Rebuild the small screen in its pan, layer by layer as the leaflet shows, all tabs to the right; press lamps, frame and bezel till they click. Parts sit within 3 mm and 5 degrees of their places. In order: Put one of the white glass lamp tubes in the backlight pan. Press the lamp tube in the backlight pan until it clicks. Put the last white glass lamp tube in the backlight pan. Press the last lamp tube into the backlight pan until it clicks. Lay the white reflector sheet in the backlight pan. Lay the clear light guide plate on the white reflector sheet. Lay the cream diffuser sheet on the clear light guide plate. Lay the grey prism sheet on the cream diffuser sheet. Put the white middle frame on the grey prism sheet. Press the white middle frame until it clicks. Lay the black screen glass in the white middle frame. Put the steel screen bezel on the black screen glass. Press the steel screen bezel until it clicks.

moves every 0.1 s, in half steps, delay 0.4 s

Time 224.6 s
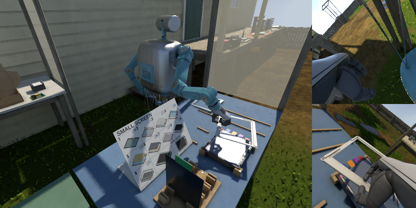C530 R587649433497598520584513447008t517531607i518562608m506545563e536612496 L486735658500600500411500454040t515481625i521425625m504425626e429625652

R497516496
R500506500500504500500
hold
hold
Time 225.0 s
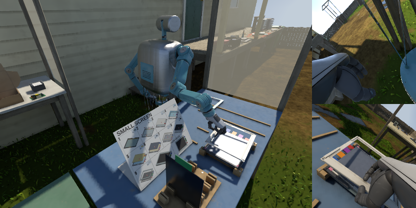C530 R584656429502598520571512431008t517531606i518562608m506545563e536616499 L486735658500600500411500454040t515481625i521425625m504425626e429625652

R498516500498500500500
R496530499496500499500
R498534498e506518513
R498528500498500498500e508516511
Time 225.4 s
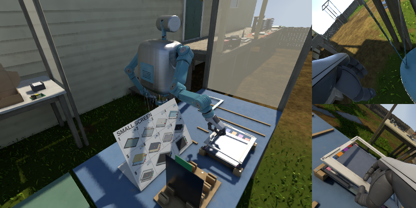C530 R584657429502598520570512430008t517531606i518562608m506545563e536616500 L486735658500600500411500454040t515481625i521425625m504425626e429625652

R500520500498500498500
R500512500
R500510500
R500508500
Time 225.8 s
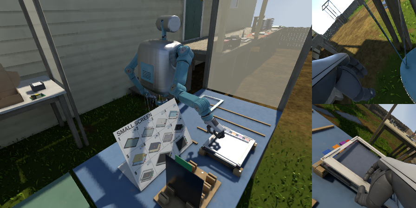C530 R583663429503598518570510430008t517531606i518562608m506545563e537619502 L486735658500600500411500454040t515481625i521425625m504425626e428625652

R500508500
R500508500500500498500t500502499i501494497
Rt500501500i500498499
Rt500499500i500501500
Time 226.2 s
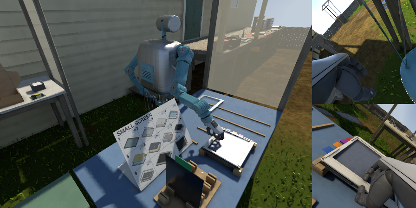C530 R583665429503598517570510429008t517531606i518562608m506545563e537620502 L486735658500600500411500454040t515481625i521425625m504425626e428625652

Rt500498500i500502500
Rt500497500i500503500
Rt500497500i500503500
Rt499495500i499506500m500500502
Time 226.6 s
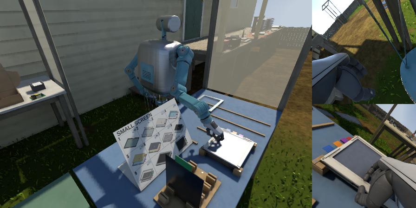C530 R583667429504598517570509429008t517530607i518562609m506545563e537620503 L486735658500600500411500454040t515481625i521425625m504425626e428625652

Rt499495500i499506499m500499506
Rm500498507
Rm500499507
R500498500m500500505
R500490500m500501504
